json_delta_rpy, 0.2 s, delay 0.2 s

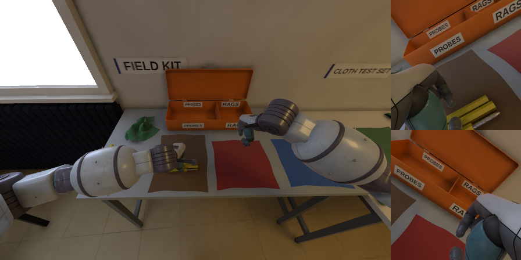R 625 -215 963, 0 0 -100, 100 2 0, 10, tips 24 36 133, 26 79 135, 9 54 92. L 571 65 838, 0 -9 -100, -100 -1 0, 10, tips 24 -36 133, 26 -80 135, 9 -54 89. Base. Head 0 45. Camera 196 0 1447, 71 0 -71, 0 -100 0

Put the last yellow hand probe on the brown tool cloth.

{"left": {"position": {"x": 0.0, "y": 0.2, "z": 6.0}, "rotation": {"roll": 0.5, "pitch": 0.0, "yaw": 0.0}}}
